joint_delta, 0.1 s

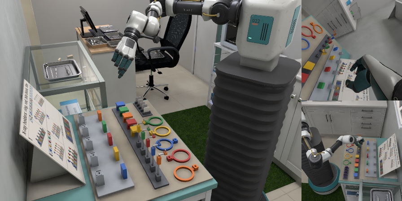R joints -8 90 124 61 -39 -4, 486 -375 303, 35 -30 -89, 73 68 6, 17, tips 15 24 124, 15 69 126, 6 44 74, -10 40 66, -21 39 60. Torso joints 448. Base. Camera 1153 293 686, -69 -54 -48, -61 79 -1

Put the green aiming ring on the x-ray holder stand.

R485451499460511424499t500500501i500500500m500500499l500500500 B500500500
